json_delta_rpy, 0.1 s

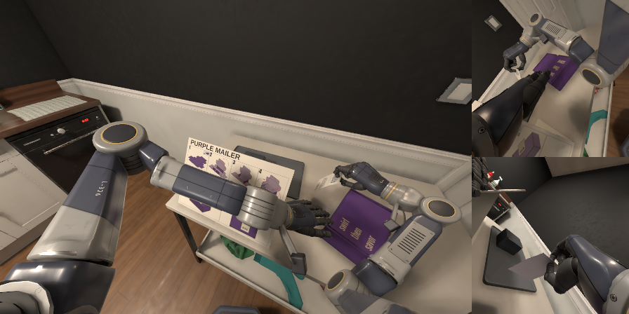R 533 -345 187, 66 34 -67, 43 56 71, 0, tips 18 39 106, 19 51 107, 6 45 62, -10 43 56, -22 42 51. L 326 -162 155, 4 -11 -99, -38 92 -12, 30, tips 55 -104 74, 27 -144 97, 4 -153 102, -17 -145 97, -40 -123 85. Base. Head 3 40. Camera 119 3 616, 76 4 -65, 5 -100 0

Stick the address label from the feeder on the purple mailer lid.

{"right": {"position": {"x": -13.6, "y": -19.6, "z": -2.9}, "rotation": {"roll": 0.0, "pitch": 0.5, "yaw": -1.0}}, "left": {"position": {"x": 7.8, "y": -17.9, "z": -9.4}, "rotation": {"roll": 0.1, "pitch": 0.0, "yaw": 1.1}}}
